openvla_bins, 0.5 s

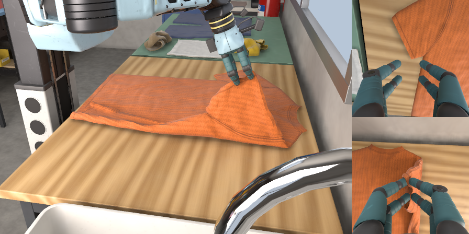R 171 -101 878, 41 83 38, -14 47 -87, 0, tips 19 -9 128, 19 5 127, -19 8 129, -19 -7 128. L 165 -276 1290, 1 88 47, -8 47 -88, 36, tips 18 26 131, 19 -26 131, -19 -26 131, -19 26 131. Base. Camera 1335, -1 -88 -47

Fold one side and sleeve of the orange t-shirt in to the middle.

135 125 168 127 100 121 0 128 128 128 128 128 128 128 128 128 128 128 128 128 128 128 128 128 128 81 128 128 128 128 128 128 128 128 128 128 128 128 128 128 128
